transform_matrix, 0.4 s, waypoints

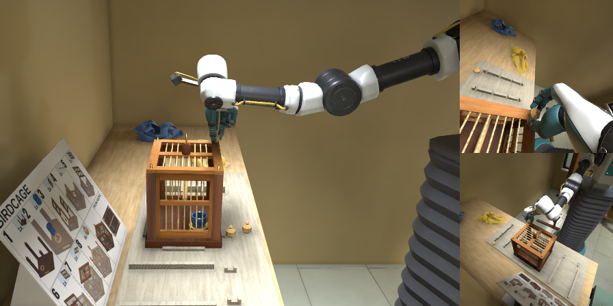R 525 -508 242, 1 0 -100, -63 -77 0, 17, tips 14 31 124, 24 63 125, 6 62 124, -10 43 56, -22 42 51. Base. Camera 981 560 621, -40 -85 -34, -91 41 5
matrix: 0.773 -0.635 0.006 0.525 -0.635 -0.773 -0.001 -0.508 0.005 -0.003 -1.000 0.242; gripper: 0.017; thumb: 0.014 0.031 0.124; index: 0.024 0.063 0.125; middle: 0.006 0.062 0.124; ring: -0.010 0.043 0.056; little: -0.022 0.042 0.051
base: 0.000 0.000 0.000

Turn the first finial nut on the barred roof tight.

matrix: 0.932 -0.361 0.000 0.524 -0.361 -0.932 0.002 -0.508 -0.001 -0.002 -1.000 0.243; gripper: 0.025; thumb: 0.014 0.025 0.124; index: 0.024 0.067 0.125; middle: 0.006 0.067 0.124; ring: -0.011 0.043 0.056; little: -0.021 0.041 0.052
